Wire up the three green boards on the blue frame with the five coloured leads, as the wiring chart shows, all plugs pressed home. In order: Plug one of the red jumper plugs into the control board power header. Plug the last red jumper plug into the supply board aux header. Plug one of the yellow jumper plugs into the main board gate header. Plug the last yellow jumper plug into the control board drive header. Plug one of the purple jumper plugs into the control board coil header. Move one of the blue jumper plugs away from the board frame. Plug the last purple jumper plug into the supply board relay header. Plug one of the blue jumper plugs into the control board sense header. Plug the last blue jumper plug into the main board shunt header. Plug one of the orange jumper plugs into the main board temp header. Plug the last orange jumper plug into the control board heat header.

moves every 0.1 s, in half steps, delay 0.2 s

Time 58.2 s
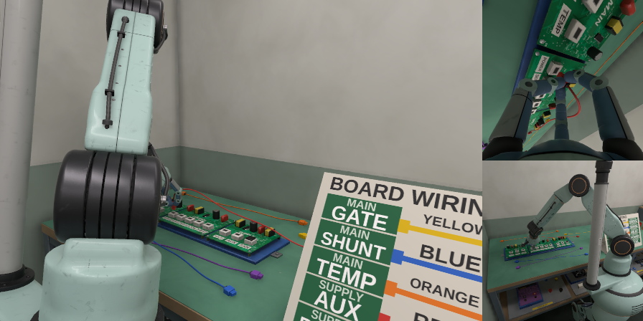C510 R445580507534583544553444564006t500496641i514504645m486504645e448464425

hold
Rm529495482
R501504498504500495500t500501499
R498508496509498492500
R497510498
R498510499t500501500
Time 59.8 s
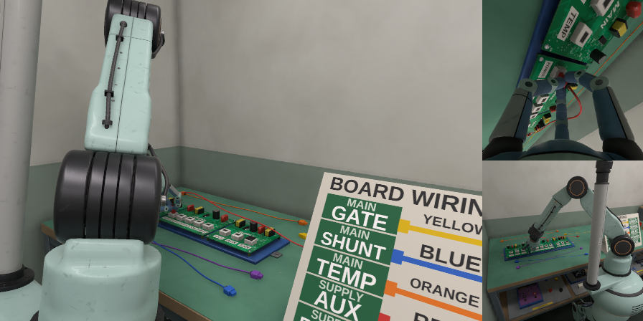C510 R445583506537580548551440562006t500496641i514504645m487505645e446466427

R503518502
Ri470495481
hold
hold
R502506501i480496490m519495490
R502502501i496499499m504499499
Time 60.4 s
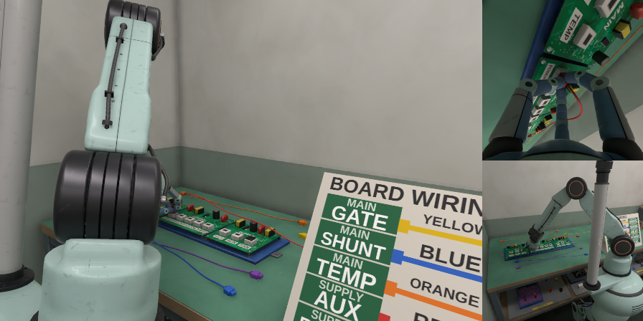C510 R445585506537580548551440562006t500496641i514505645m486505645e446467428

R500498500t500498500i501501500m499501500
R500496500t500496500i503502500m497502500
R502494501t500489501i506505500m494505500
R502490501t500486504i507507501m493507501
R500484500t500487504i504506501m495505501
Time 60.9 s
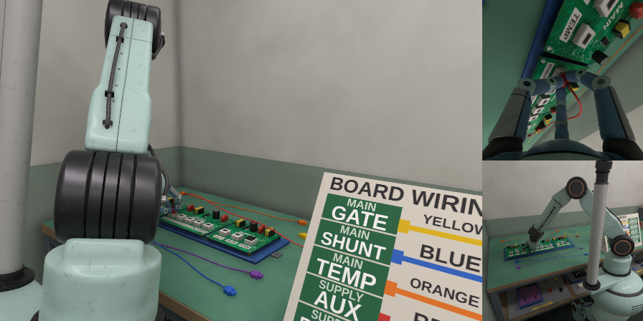C510 R445584506537580547551440562012t500493641i517505645m484506645e446467427

R498476499t500492503i501503501m499502501
R500464500t500495502
R503454500m501500500
R511448496495496496500
R524446488487488490500t500499500m500501500
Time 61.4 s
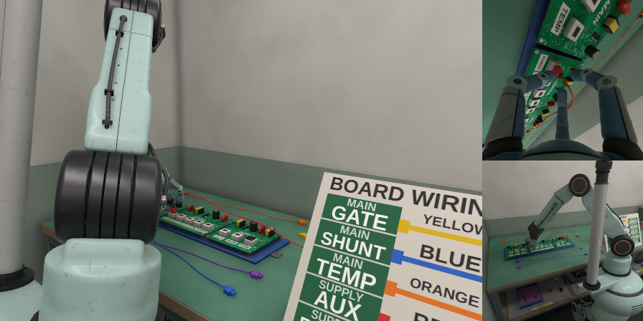C510 R445577506537580547551440562032t500477646i521512646m479511646e447464424

R551456476477478488500
R576468462468472483500
R591480456463468480500
R592488454460466480500
R592494454458466483500
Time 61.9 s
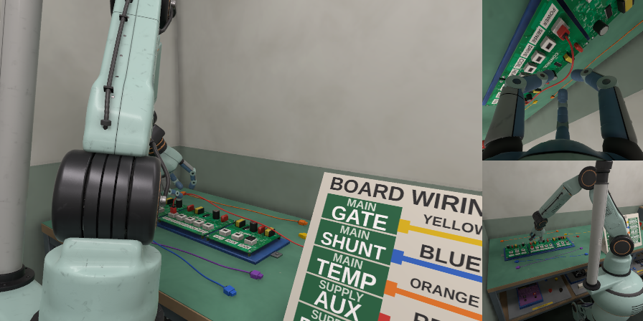C510 R458566500538584539532449580032t500476646i521512646m479512646e454456415

R595496454458466483500
R596496452456464485500
R595494454455464486500
R595494454456466489500
R595496454456466489500
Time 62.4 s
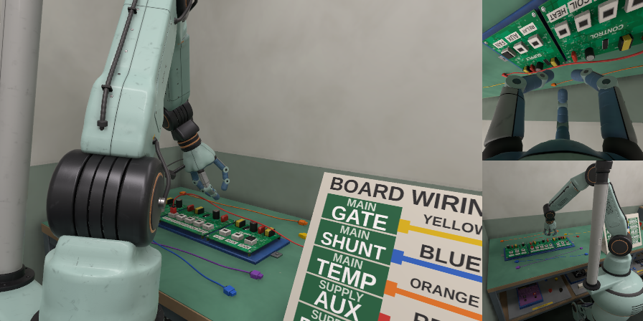C510 R487564485543589516492486599032t500476646i521512646m479512646e465452409

R595496454454464491500
R595496454453464492500
R595496454454464495500
R598496453454464498500
R596500452454464498500
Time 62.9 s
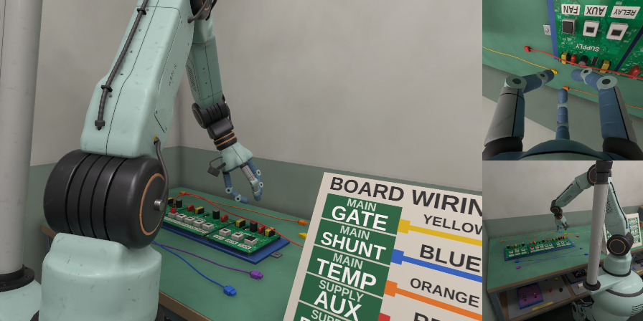C510 R510563473547588496463524590032t500476646i521512646m479512646e472452409

R595504454456464499500
R592522454456464502500
R584540458458464503500
R559556472466472502500
R531560486477482500500
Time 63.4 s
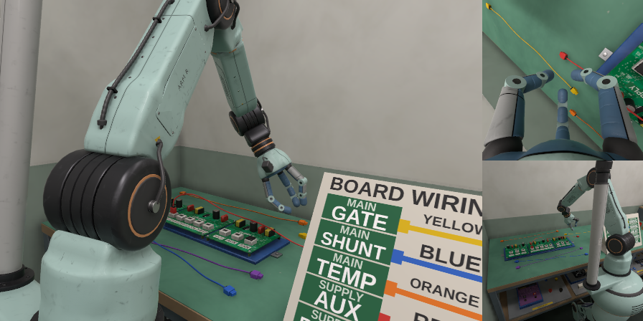C510 R536566459550583476437554555032t500476646i521512646m479512646e481457411

R512548494488490499500
R504534498
R500522500
R499514502
R499508502
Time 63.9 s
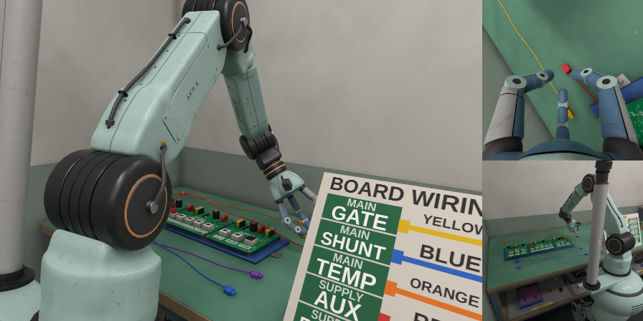C510 R543578456553579470431561539032t500476646i521512646m479512646e487465419

R500504500
hold
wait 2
R507508498
R514518495498502499500
R524536491496506495500
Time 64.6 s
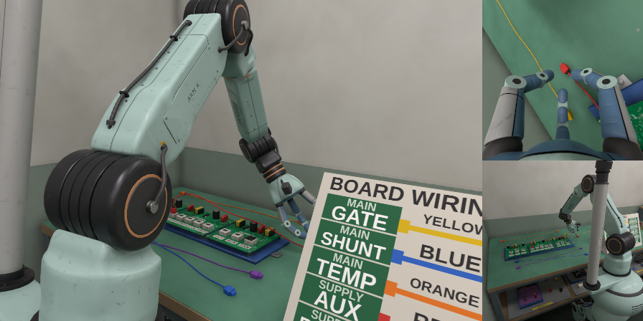C510 R543579456553579470431561539032t500476646i521512646m479512646e488466420

R533546490496508492500
R527542490
R515530494500502497500
R508520496
R504514498498500499500
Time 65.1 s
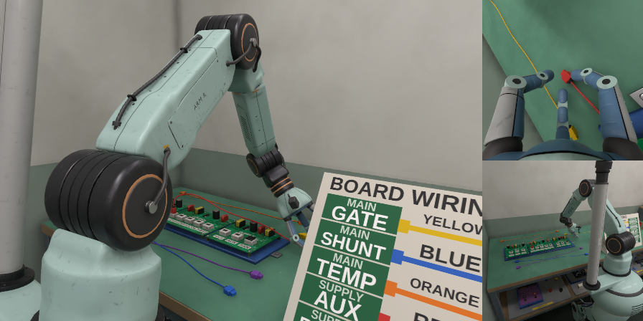C510 R549588454554577466435564540032t500476646i521512646m479512646e492473425

R504510498
R501506498
hold
Ri500501500
Rm500501501
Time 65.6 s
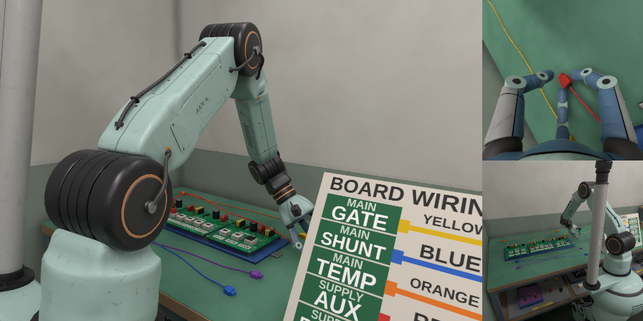C510 R550592453555576465436565540032t500476646i521512646m479512646e494476426

hold
Rt500506500i495498500m504498501
Ri496498500m504498500
Rt500509497i488493495m512494495
Rt500520490i475485484m526486484
Rt500529482i465480471m535480471
Rt500524483i465483470m536482469
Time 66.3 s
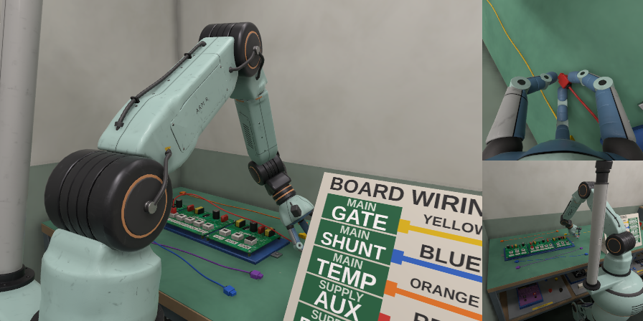C510 R550592453555576465435565540017t500484645i515507645m485508645e494476426

Rt500518488i465485471
R502494501m536485470
R502486501t500516489i465486471
R500478500
R498474499
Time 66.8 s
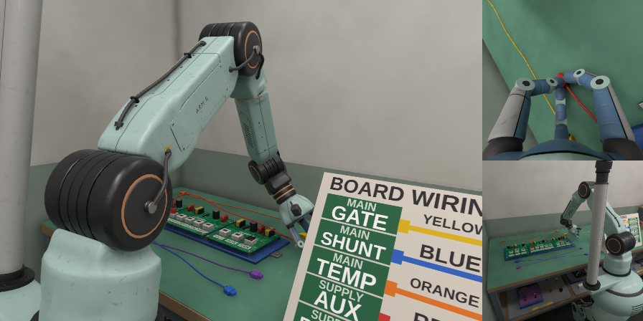C510 R550591453555576465435565540007t500494640i513503643m486503644e494476426

R500470500
R500470500
R500482500i464487470m536486469
R500494500
hold
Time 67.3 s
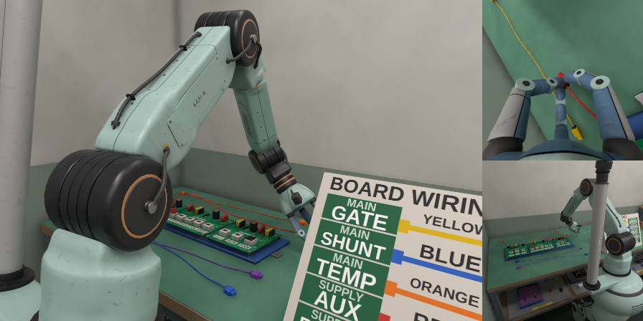C510 R550584453555576465435565540007t500494640i513503643m486503644e492471423

hold
R500488500505504496500t500512492i467489475m533489475
R496476502513508492500t500510494i469491479m531490478
R489470504522512487500t500508495i471492481m530492480
R481468508532516481500t500507496i472493482m529492481
R470466513540520480500i472494482m528493482
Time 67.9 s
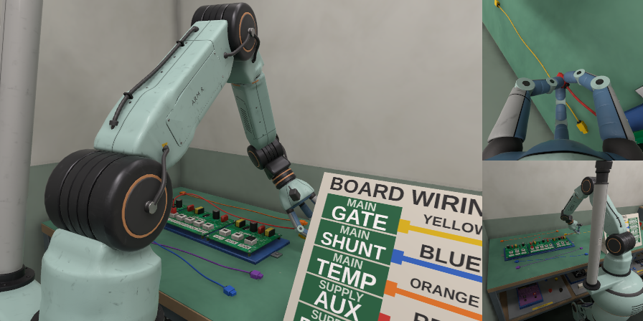C510 R550580453557576468440565547007t500494640i514503643m486504644e491469421

R465468516547522480500t500506497i473494483m527493483
R460472520550522483500t500505497
R457476520551522488500t500505498i473495484
R453478522553524492500t500504498
R451480518552524497500m527494483
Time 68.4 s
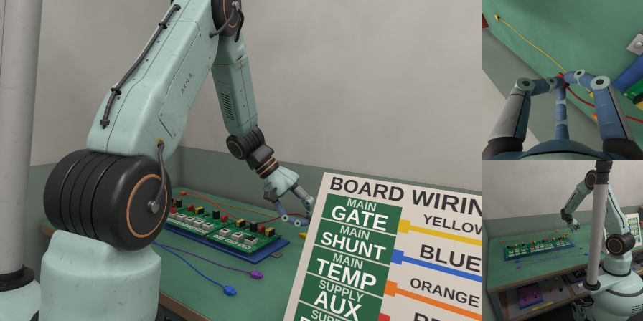C510 R541572458565575488462546580008t500493641i514503644m486504644e483459414

R450482517553524502500
R449486514554524505500
R448488513553524510500
R444490511551524516500t500503498
R445494506548524519500
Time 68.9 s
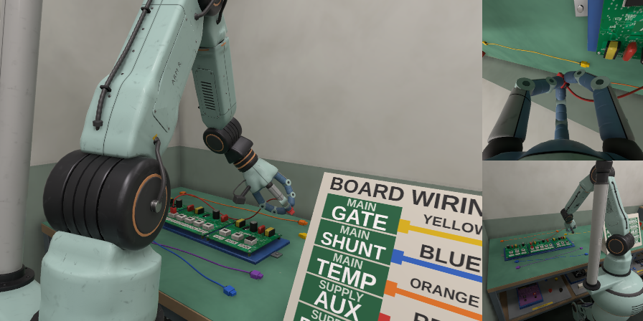C510 R527567464565575511483500599008t500493641i514504644m486504644e476452406

R445496504548526523500
R443498502544526528500t500503499
R442500501542526531500
R443504500539528534500
R444510501535528536500
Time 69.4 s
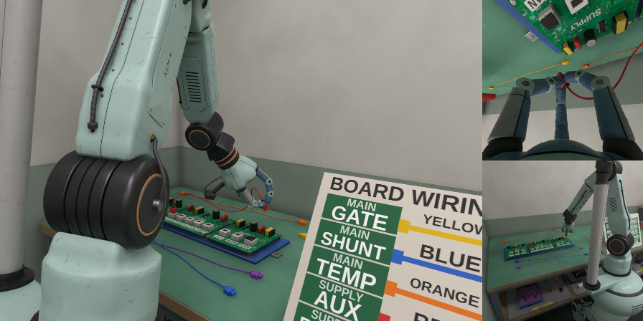C510 R511566466554578531512457589008t500493641i514504644m486504644e472446397

R450520500531528538500
R458528499524528538500t500502499i472495483
R473534500517520528500
R487536500508510516500
R494534501502504507500i473496483m527495483
